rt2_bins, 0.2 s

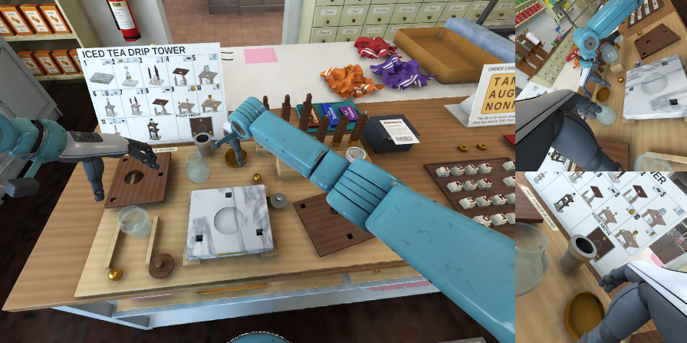R 658 14 813, 0 0 -100, 96 27 0, 92, tips 15 -7 124, 24 100 126, 6 100 126. L 469 233 942, 0 1 -100, -65 76 1, 96, tips 15 12 123, 23 -106 124, 6 -106 125. Base. Camera 159 -7 1319, 63 -6 -78, -10 -100 0

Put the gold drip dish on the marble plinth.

0 128 128 126 128 128 128 12 128 128 128 128 128 128 128 128 128 128 128 128 128 128 128 0 128 128 128 128 128 128 128 128 128 128 128 128
